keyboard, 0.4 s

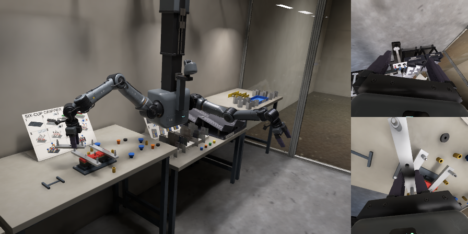R -542 662 1436, 5 100 7, 0 -7 100, 29. L 772 680 1684, 56 83 -5, 60 -36 71, 94. Base. Camera 1658, 2 31 95, 100 -5 0

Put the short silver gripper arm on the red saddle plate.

R> d51 r11 w5 i2 e16 x29
